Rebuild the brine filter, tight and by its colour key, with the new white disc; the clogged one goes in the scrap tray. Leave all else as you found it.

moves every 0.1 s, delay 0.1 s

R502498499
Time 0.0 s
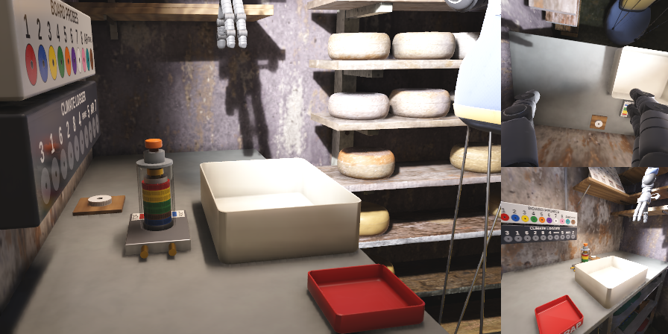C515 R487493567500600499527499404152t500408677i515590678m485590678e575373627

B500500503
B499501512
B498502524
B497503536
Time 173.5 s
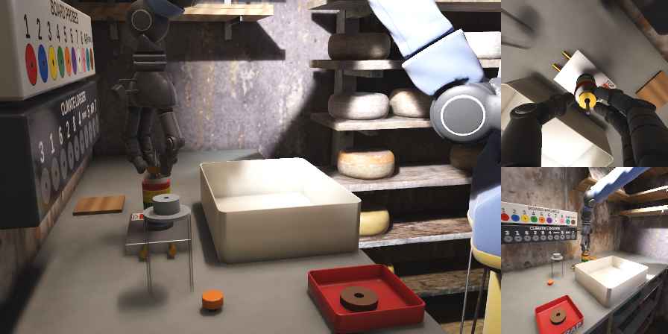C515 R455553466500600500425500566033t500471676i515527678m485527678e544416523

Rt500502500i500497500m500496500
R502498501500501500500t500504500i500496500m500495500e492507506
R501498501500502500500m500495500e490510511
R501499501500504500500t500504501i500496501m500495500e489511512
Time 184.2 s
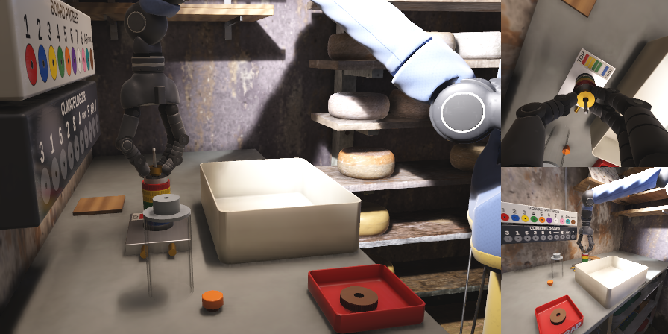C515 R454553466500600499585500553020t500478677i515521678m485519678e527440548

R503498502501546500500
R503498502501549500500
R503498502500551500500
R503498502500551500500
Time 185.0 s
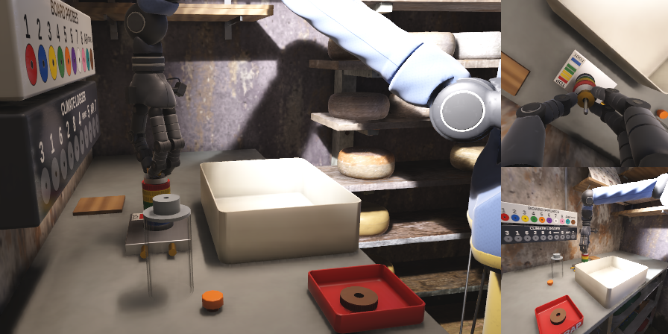C515 R454554467500600500564500423019t500478677i515521678m485519678e520451555

R503498501501546500500e502494494
R504498500501545500500
R503498500500545500500e493509502
R503498500499545500500e497504501
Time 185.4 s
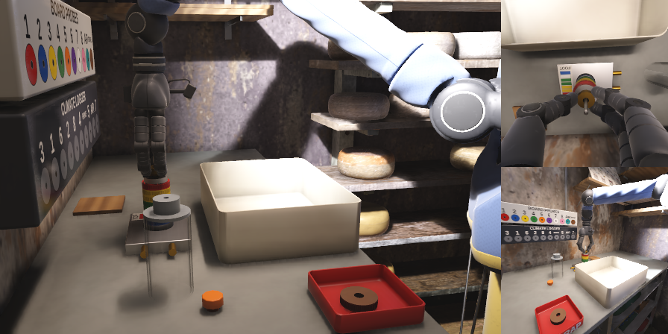C515 R454554467500600501500501400019t500478677i515521678m485520678e520452554

R503498500500545500500
R503498500500545500500e501497496
R503498499500546500500e501496496
R503498499500548501500
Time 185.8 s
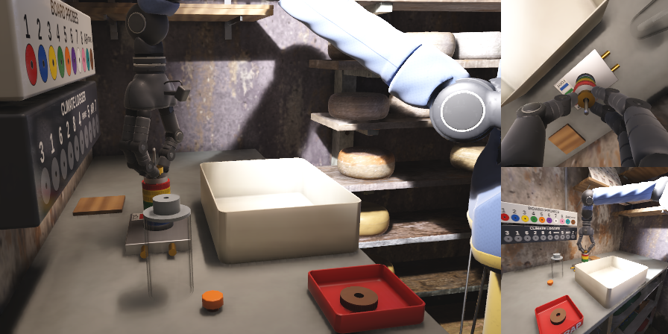C515 R454554467500600500439500421019t500479676i515521678m485520678e520452555

R502498499500548500500
R502498500500547500500e498500497
R502499500500543500500e502493495
R502498500500527501500
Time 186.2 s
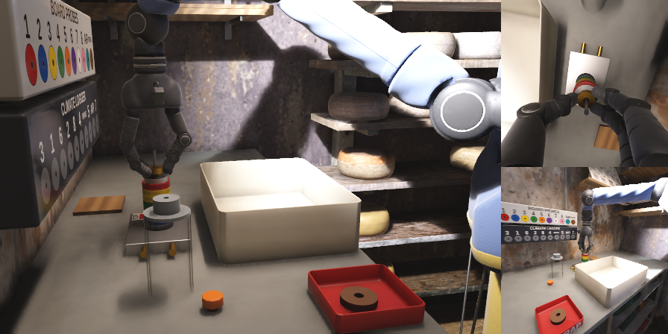C515 R454554467501600500402501479019t500479676i515521678m485520678e519453555

hold
hold
hold
R502498500500498500500t500506498i500496499m500496499e501496496
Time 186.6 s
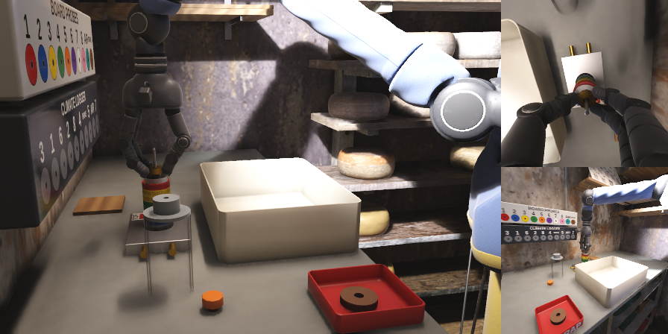C515 R455554467500600500400500503019t500479676i515521678m485520678e520452555

R501498500500495500500t500499500i500499500m500499500e504490493
R501498501500489500500t500498500i500502500m500502500e507485490
R501498501500482500500t500497500i500503500m500503500
R502498501500468500500t500497500i500504500m500504500e506488492
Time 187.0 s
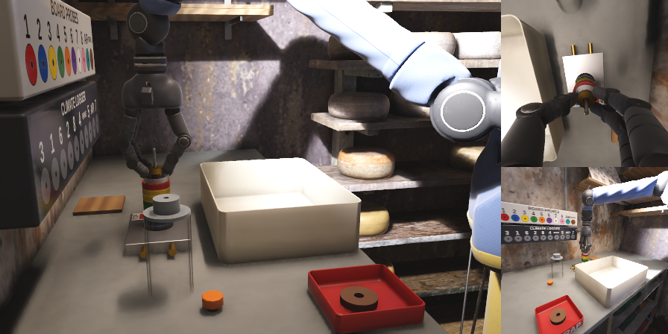C515 R455554467500600500400500495022t500477677i515522678m485520678e522447552

R502499501500456500500t500495500i500505500m500506500
R501498501500452500500i500503500m500506500
R501498500500454500500
R501498500500455500500m500502500e502495494
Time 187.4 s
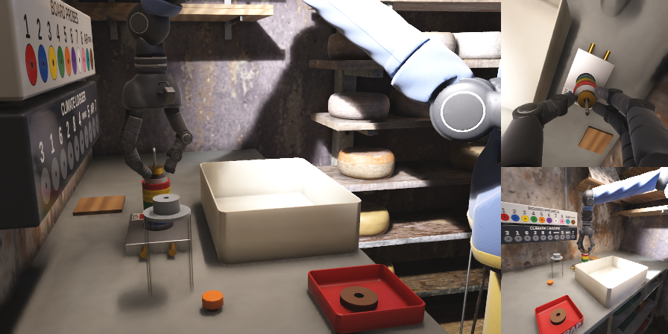C515 R455554467500600500419500442032t500472677i515527678m485526678e526441549

R501498501500452499500
R500498501500450499500m500499500
R500498500500449500500
R501498500500448500500e508486487
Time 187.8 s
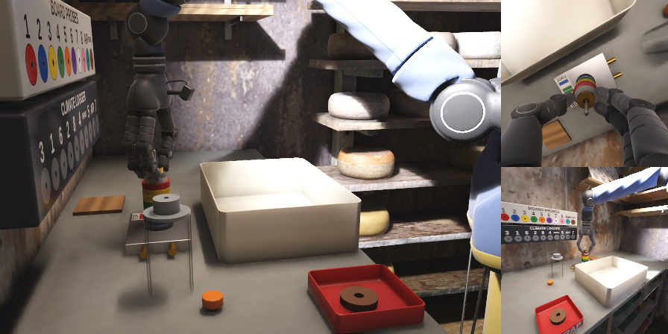C515 R454554467501600500475501403034t500471677i515527678m485528678e528437546

R501498500499448500500
R501498500499449500500e509485485
R501498500500449500500
R501498500500448500500
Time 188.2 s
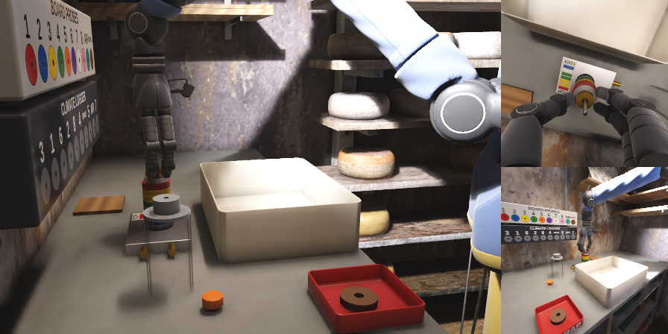C515 R454554467500600500548500412033t500471677i515527678m485527678e533430540

R501498500500448500500
R501498500500447500500
R501498500500447500500e509486479
R501498499499446500500
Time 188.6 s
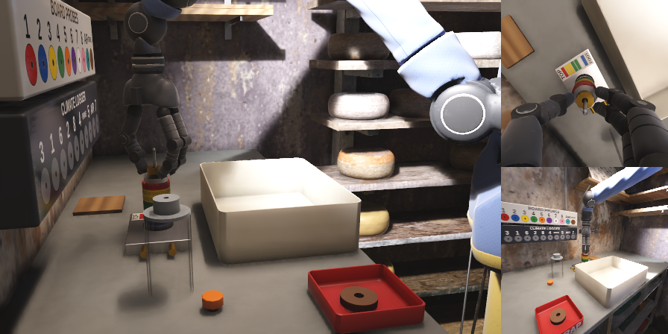C515 R454554467500600501596500470033t500471677i515527678m485527678e538423532

R502498499499446500500
R502498500500448500500
R502498500500450501500e502497491
R502498500499451500500e497502500
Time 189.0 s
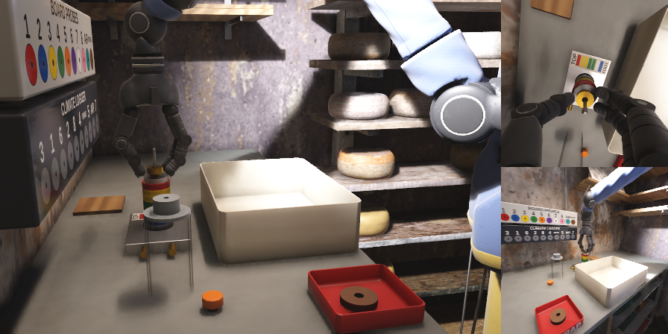C515 R454554466500600500589499546033t500471677i515527678m485527678e543417523

R502499501499451500500e495504503
R501498500500451500500e495503500
R502498499500451500500e495504499
R502498500500451500500e495503499
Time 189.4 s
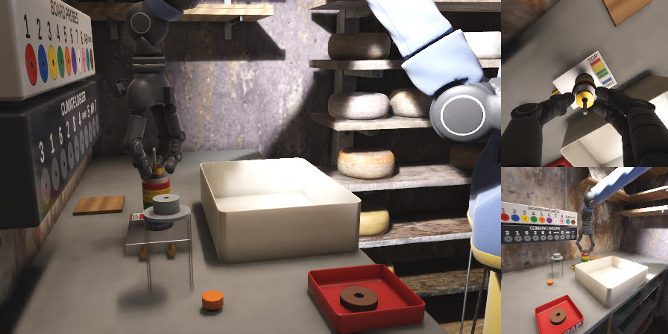C515 R454554466500600500536500593033t500471677i515527678m485527678e543417524

R502498501500450500500e496503500
R502498501500450500500e495503500
R503499500500451500500e495503500
R502498500500452500500e495503500
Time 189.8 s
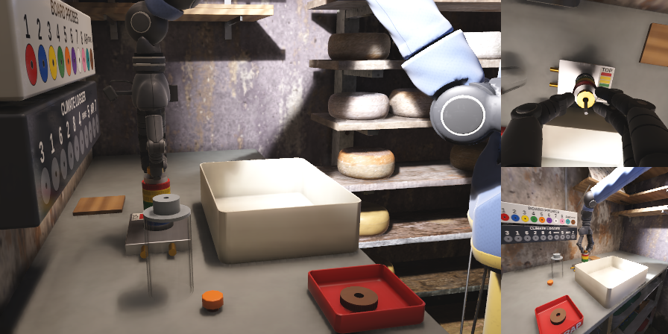C515 R454554466500600500465500594033t500471677i515527678m485527678e543417524

R502498500500465500500
R502498501500484500500e496503499
hold
hold
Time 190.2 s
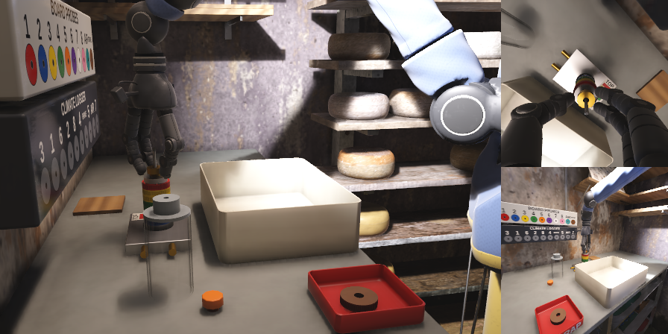C515 R455554466500600500425500566033t500471677i515527678m485527678e543416524

R501498500500502500500t500502500i500498500m500498500e493506503
R501498499500503500500t500505500i500494500m500495500e490509507
R501498500500504500500t500505500e489510510
R501498500500507500500t500505500i500494500m500495500e488511512
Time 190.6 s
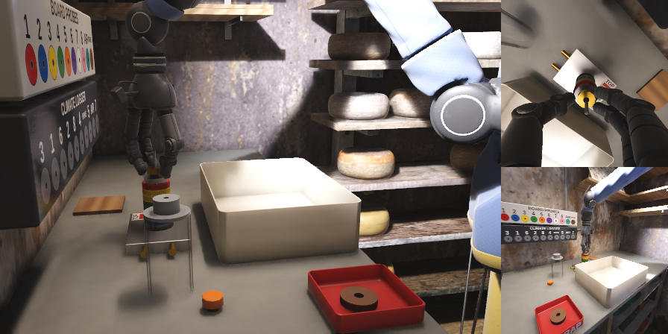C515 R455554466501600500426500567030t500473677i515526678m485526678e542418526

R501499500500512500500t500505500i500494500m500495500e485516517
R501499500500519500500t500502500i500499500m500495500e482520520
R502499500500532500500i500498500m500499500
R502499500500546501500t500505498i500495498m500497499
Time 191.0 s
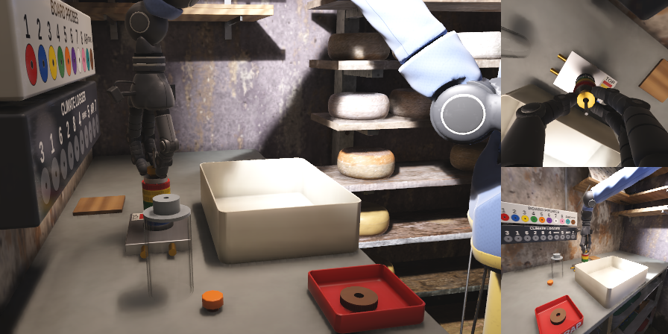C515 R454554466500600500439501579022t500477677i515522679m485521678e538423533

R501499500501552500500t500510496i500491497m500494497
R501499500500552500500t500513495i500489496m500491497
R501498500500551500500m500492497
R502498501500551500500
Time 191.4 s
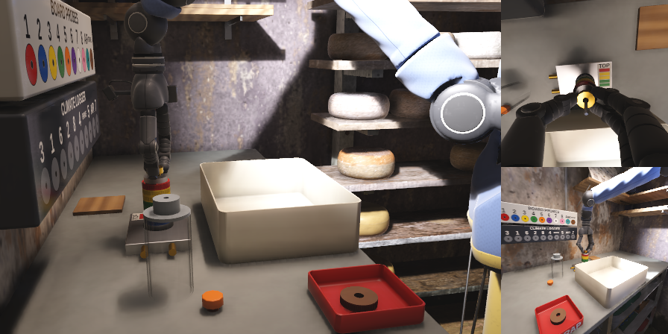C515 R454554466500600500505500600020t500478676i515521678m485520678e533430540

R502498501500551500500
R502498501501551500500
R502498501501551500500
R502498501500548500500e490512504
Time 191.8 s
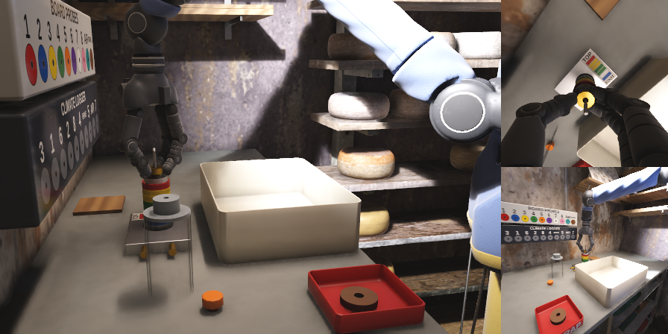C515 R454554466500600500571500570020t500478676i515520678m485519678e528437546

R502498501500545500500
R502498501500545500500
R502498501500548500500
R503498501500551500500
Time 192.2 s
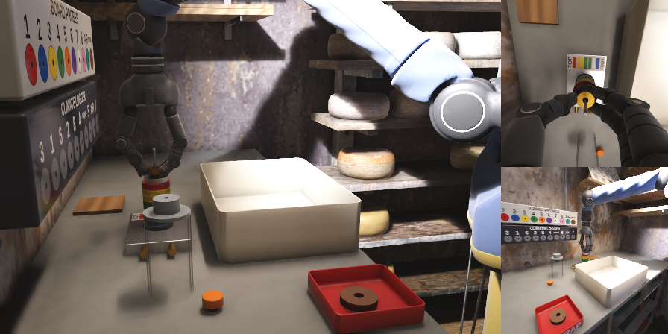C515 R453554467500600500600500509020t500478677i515520678m485519678e525442550

R503498501500552500500
R503498501500551500500
R503497501501551500500
R503497500501551500500
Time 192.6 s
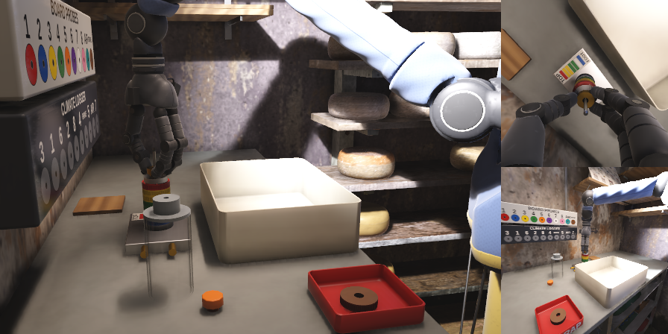C515 R454554467500600499579500439019t500478677i515520678m485519678e521450554

R503498500500549500500e493511502
R503497500500546500500e501498498
R503497500500545500500e501496497
R503497500500545501500
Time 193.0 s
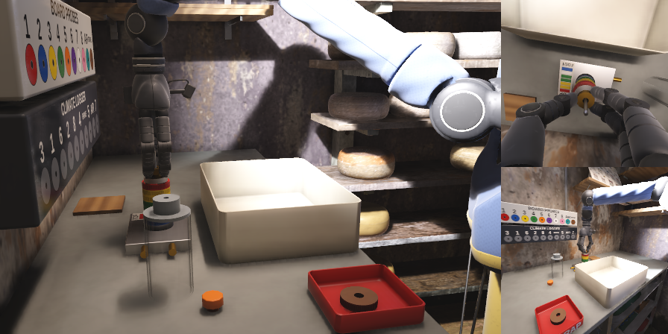C515 R454554467500600500520500402019t500478676i515520678m485520678e520452555

R503497500500545501500e497505501
R503498500500545500500
R503497500500545500500e500498496
R502497500500546500500e502494496
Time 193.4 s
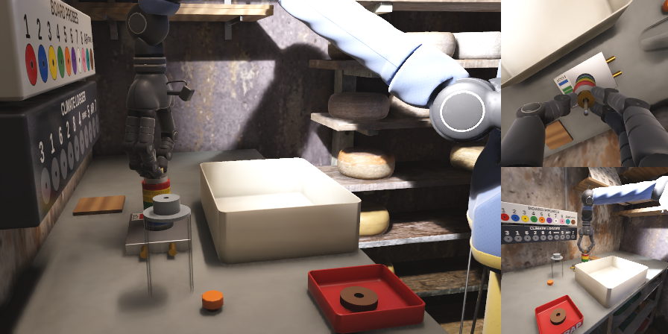C515 R454554467500600500456500410019t500478676i515520678m485520678e519453555

R502497500500548501500
R502497500500549501500e493511503
R502497500500547500500e495508501
R502497500500544500500e501495496
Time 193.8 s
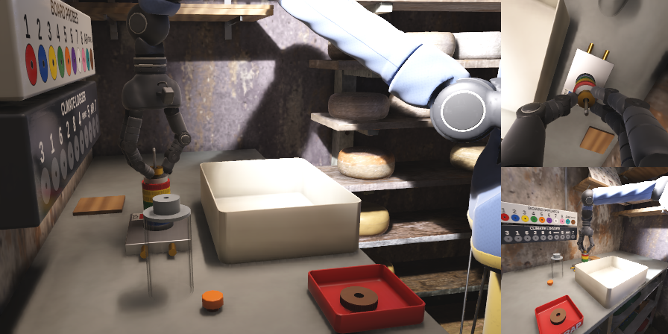C515 R455554467500600500409500459019t500478676i515520678m485520678e519453555

R502497500500531500500
Re500497497
hold
R502497501500500500500
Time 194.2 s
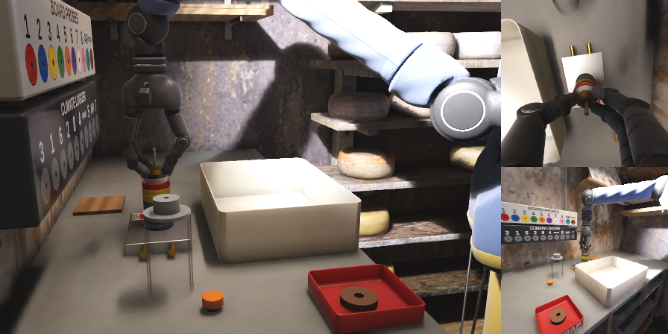C515 R455554466501600500400501502019t500479676i515520678m485520678e519452554

hold
R502498500
hold
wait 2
R502498500500500500500
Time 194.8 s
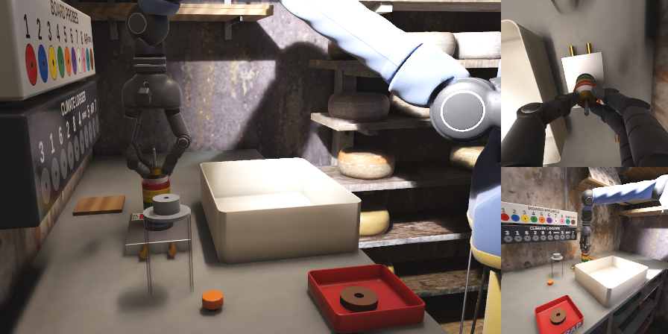C515 R455554466500600500400500503019t500479676i515520678m485520678e520452554

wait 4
R501498501500498500500t500506498i500495499m500495499e500497497
R501497501500495500500t500501500i500499500m500499500e504490494
R502497501500489500500t500499500i500502500m500502500e508484490
R502498501500482500500t500498500i500503500m500503500
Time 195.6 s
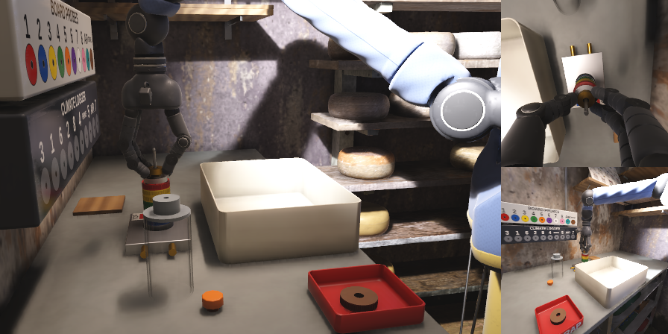C515 R455554467500600500400500499020t500478677i515521678m485520678e521449553

R501498501500469500500t500496500i500503500m500504500
R501498501500457500500t500495500i500505500m500506500e506488491
R501498501500453500500t500495500m500506500
R501498501500454500500m500503500
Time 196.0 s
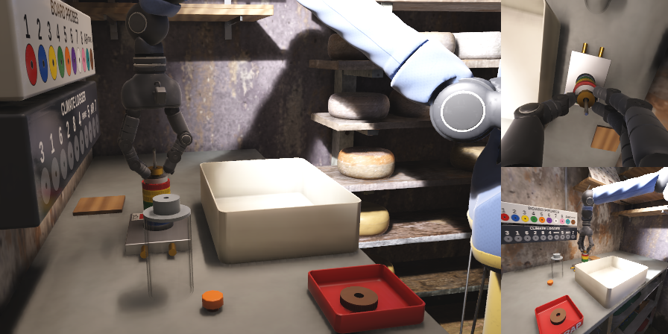C515 R454554467500600500409500458028t500474677i515525679m485525678e525443550

R501498501500455500500e501496495
R500498501500453500500
R500499500500451500500m500499500
R501498500500449500500e507486487
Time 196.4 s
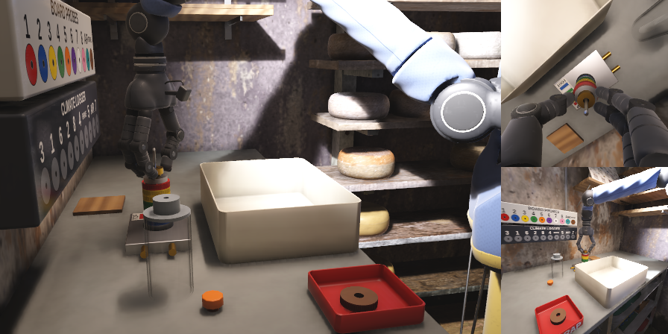C515 R454554467500600500456501410034t500471677i515528679m485528678e527439547

R501497500500448500500
R501497500500448500500e509485486
R501499500500448500500
R501499500500448500500e508486484
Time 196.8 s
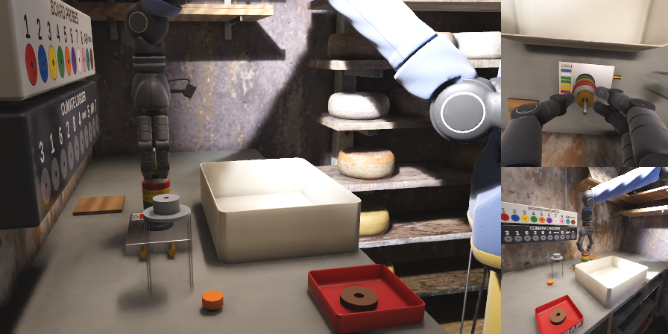C515 R454554467500600501529501404034t500471677i515528679m485527678e532432542

R501498500499447499500
R501497500499448500500
R501498500500448500500e509486480
R501498500500448500500
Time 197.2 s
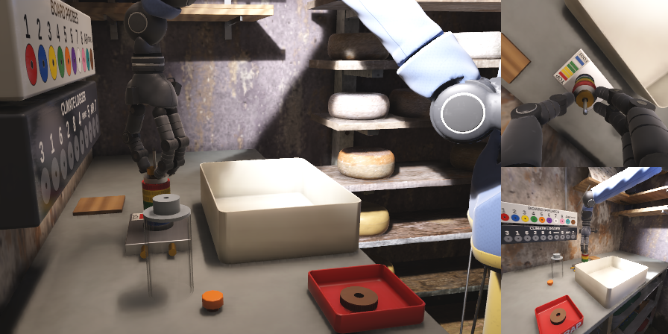C515 R454554467500600500588500452034t500471677i515528679m485527678e536425535

R501498499500448500500
R501498500500448500500e508488479
R502498500500449500500
R502498500499450500500e502496491
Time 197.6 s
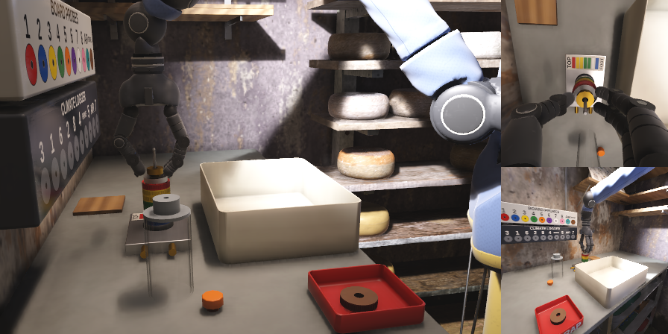C515 R454554466500600500597499526034t500471677i515528679m485527678e541418526

R502498499499450500500e497503500
R501499500499450500500e495504502
R502498500500450500500e495503500
R502498500500450500500e496503500
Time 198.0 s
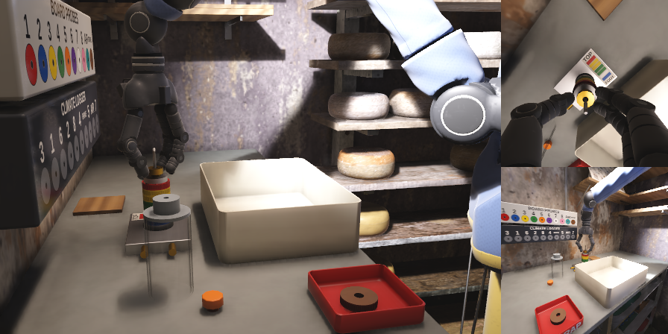C515 R454554466500600500554500584034t500471677i515528679m485527678e543417523

R503498500500450500500e496503500
R502498500500450500500e496503500
R502498500500451500500e495503500
R502499501500451500500e495503500
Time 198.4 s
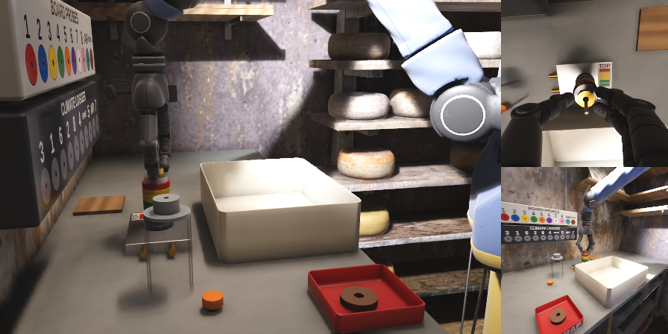C515 R454554466500600500484500599034t500471677i515528679m485527678e543417524

R502498501500451500500e496503500
R502498501500451500500e496503500
R502498501500459500500e496503499
R502498501500478500500
